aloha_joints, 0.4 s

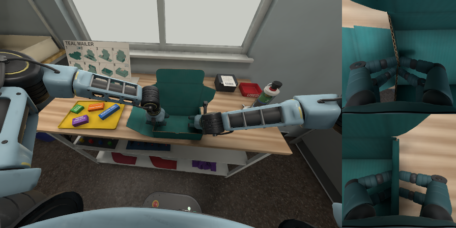R joints 103 34 -125 121 -137 63 12, 497 -110 25, 60 1 -80, 4 -100 2, 3, tips 19 -14 108, 19 5 107, -19 5 105, -19 -16 107. L joints 109 32 -123 112 -97 61 -10, 468 109 32, 23 0 -97, 1 -100 0, 0, tips 19 6 108, 19 -7 108, -19 -11 126, -19 3 124. Torso joints 605. Base. Head 6 50. Camera 129 7 520, 63 6 -77, 10 -100 0
[1.898, 0.566, -2.141, 1.946, -1.700, 1.061, -0.174, 0.00, 0.019, 0.006, 0.108, 0.019, -0.007, 0.108, -0.019, -0.011, 0.126, -0.019, 0.003, 0.124, 1.801, 0.600, -2.184, 2.104, -2.385, 1.101, 0.203, 0.03, 0.019, -0.014, 0.108, 0.019, 0.005, 0.107, -0.019, 0.005, 0.105, -0.019, -0.016, 0.107, 0.605, 0.000, 0.000, 0.000, 0.098, 0.880]

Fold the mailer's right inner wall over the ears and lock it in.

[1.889, 0.561, -2.144, 1.936, -1.697, 1.056, -0.182, 0.00, 0.019, -0.001, 0.103, 0.019, 0.006, 0.096, -0.019, -0.004, 0.122, -0.019, -0.003, 0.121, 1.778, 0.507, -2.194, 2.053, -2.385, 1.184, 0.202, 0.00, 0.019, -0.007, 0.104, 0.019, 0.000, 0.102, -0.019, 0.000, 0.103, -0.019, -0.016, 0.107, 0.605, 0.000, 0.000, 0.000, 0.098, 0.880]
